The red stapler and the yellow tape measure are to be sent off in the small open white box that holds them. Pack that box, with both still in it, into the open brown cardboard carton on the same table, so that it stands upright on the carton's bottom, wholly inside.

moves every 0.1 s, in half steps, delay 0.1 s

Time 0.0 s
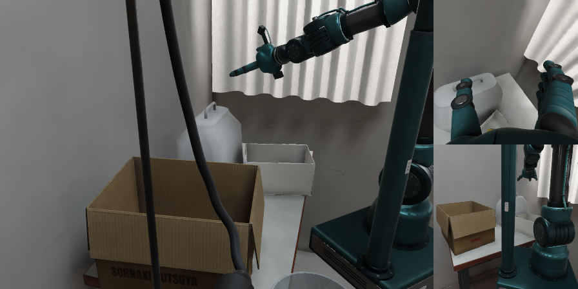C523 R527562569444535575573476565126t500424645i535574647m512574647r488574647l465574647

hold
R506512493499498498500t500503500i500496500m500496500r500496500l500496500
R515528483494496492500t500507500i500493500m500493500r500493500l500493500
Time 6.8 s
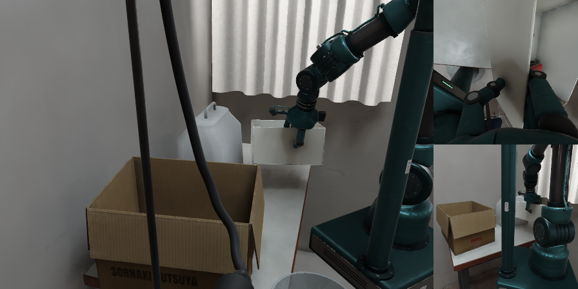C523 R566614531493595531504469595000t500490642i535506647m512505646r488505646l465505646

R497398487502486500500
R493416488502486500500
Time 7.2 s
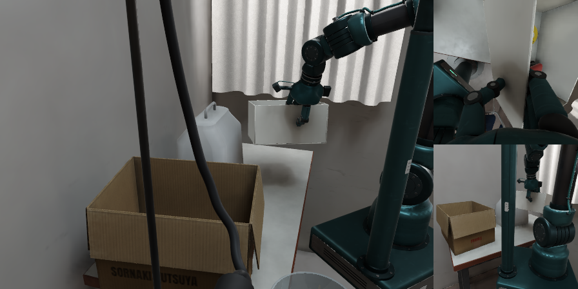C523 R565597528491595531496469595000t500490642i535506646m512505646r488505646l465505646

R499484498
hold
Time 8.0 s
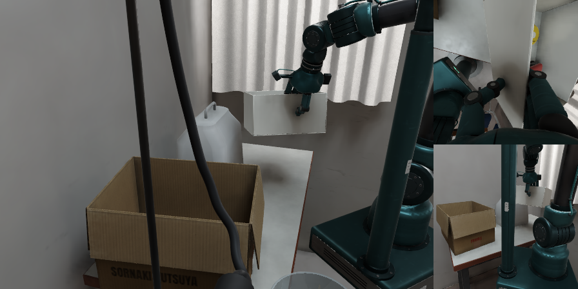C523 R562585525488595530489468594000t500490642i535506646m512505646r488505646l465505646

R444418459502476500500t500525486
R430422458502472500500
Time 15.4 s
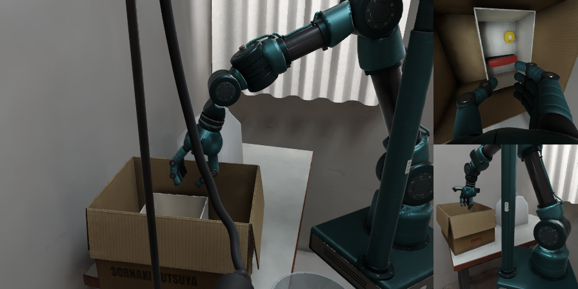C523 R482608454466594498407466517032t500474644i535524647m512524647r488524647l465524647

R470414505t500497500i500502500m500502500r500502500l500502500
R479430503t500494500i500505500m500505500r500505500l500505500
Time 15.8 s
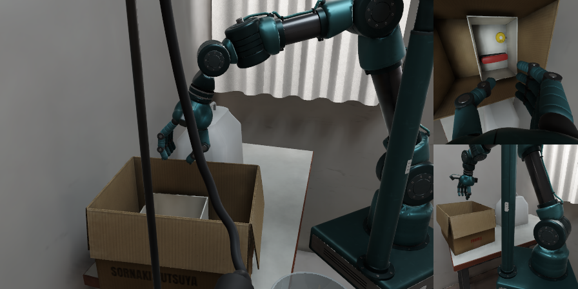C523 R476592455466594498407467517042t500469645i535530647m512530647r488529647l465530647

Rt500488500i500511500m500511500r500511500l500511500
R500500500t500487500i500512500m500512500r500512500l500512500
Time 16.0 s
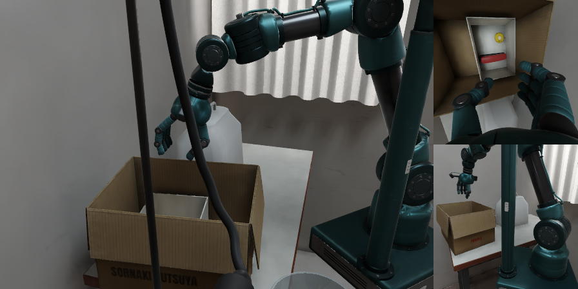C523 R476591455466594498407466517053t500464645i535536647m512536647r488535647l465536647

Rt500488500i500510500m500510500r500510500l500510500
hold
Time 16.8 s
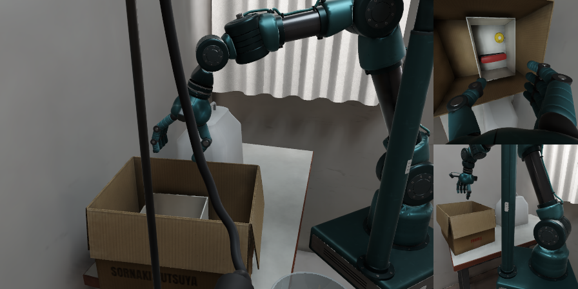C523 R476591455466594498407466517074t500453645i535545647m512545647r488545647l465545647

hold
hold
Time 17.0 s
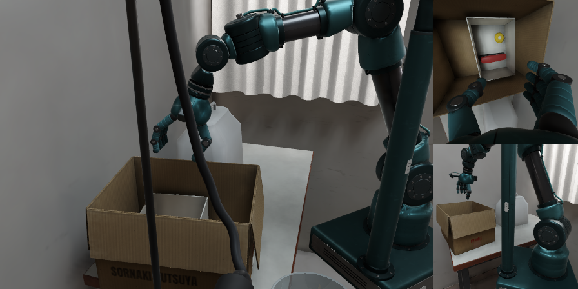C523 R476591455466594498407466517074t500453645i535545647m512545647r488545647l465545647

hold
hold
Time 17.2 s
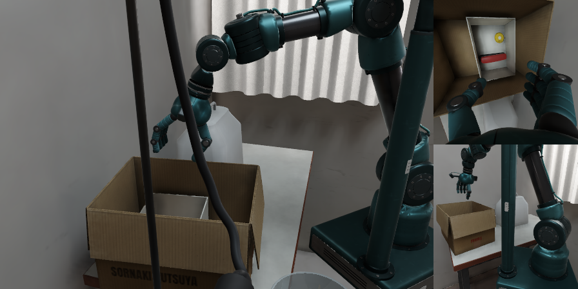C523 R476591455466594498407466517074t500453645i535545647m512545647r488545647l465545647

done
